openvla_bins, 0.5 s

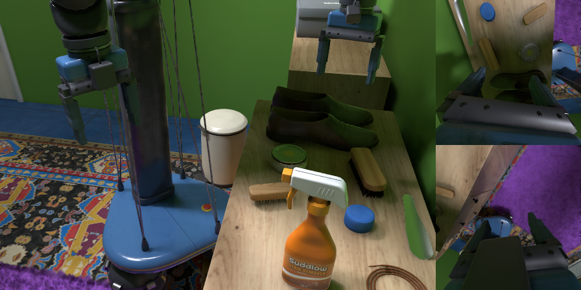R -181 -31 642, 7 87 50, -81 34 -48, 83. L 270 -152 824, -2 89 46, -85 -26 46, 94. Camera 564, 0 -84 -54

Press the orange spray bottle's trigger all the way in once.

183 153 116 90 124 68 73 100 165 74 69 93 129 255
